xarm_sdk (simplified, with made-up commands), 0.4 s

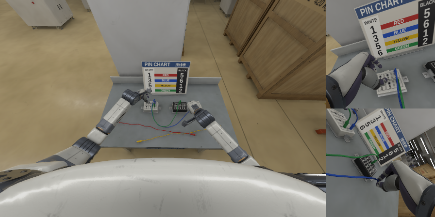R 510 -192 101, 30 -18 -94, 91 35 22, 0, tips 13 38 125, 17 52 126, 6 44 69, -10 41 61, -21 40 55. L 605 111 102, 6 -36 -93, -99 -16 0, 22, tips 15 -22 124, 15 -72 125, 7 -44 74, -10 -40 66, -22 -40 58. Base. Head 0 58. Camera 118 0 750, 53 0 -85, 0 -100 0
right.set_servo_cartesian([510.1, -191.9, 101.1, 166.6, 15.6, 107.5])
right.set_gripper_position(0)
right.move_thumb(13.0, 37.9, 125.3)
right.move_index(16.5, 51.7, 125.6)
right.move_middle(6.5, 43.7, 68.5)
right.move_ring(-9.6, 40.8, 60.8)
right.move_little(-20.9, 40.1, 55.0)
left.set_servo_cartesian([604.6, 111.1, 101.6, -179.9, -21.6, -80.8])
left.set_gripper_position(191)
left.move_thumb(15.2, -21.5, 124.0)
left.move_index(15.4, -72.3, 125.4)
left.move_middle(6.6, -44.0, 74.2)
left.move_ring(-9.8, -40.1, 65.8)
left.move_little(-21.7, -39.6, 58.3)
base.move(0.0, 0.0, 0.0)
head.move(0.0, 57.9)

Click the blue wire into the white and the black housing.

right.set_servo_cartesian([549.5, -186.1, 127.2, 167.6, -1.5, 100.8])
right.move_thumb(14.9, 46.4, 123.1)
right.move_index(17.4, 44.5, 123.9)
right.move_middle(6.4, 43.7, 69.1)
right.move_ring(-9.7, 40.8, 61.2)
right.move_little(-20.5, 40.0, 54.9)
left.set_servo_cartesian([599.8, 137.4, 107.9, -180.1, -24.6, -80.7])
left.move_index(15.3, -72.3, 125.3)
left.move_middle(6.6, -44.0, 74.3)
left.move_ring(-9.9, -40.0, 65.3)
left.move_little(-21.2, -39.1, 59.4)
base.move(0.0, -0.2, 0.0)
head.move(-0.1, 57.9)
